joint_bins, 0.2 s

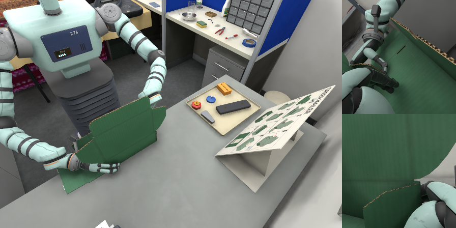R joints 34 34 -27 83 98 -27 9, 598 -104 839, 14 84 -52, 95 4 32, 54, tips 15 6 101, 18 73 106, 3 72 105. L joints 67 30 -48 74 108 -80 -20, 547 19 843, 0 0 -100, -5 100 0, 81, tips 13 10 103, 18 -89 104, 3 -89 105. Torso joints 213. Base. Camera 969 -150 1484, -49 44 -75, 65 76 3

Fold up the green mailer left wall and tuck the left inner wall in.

128 128 128 128 128 128 128 187 128 128 128 128 128 128 128 128 128 124 125 128 124 125 131 122 255 128 128 128 128 128 128 128 128 128 128 128 128 128
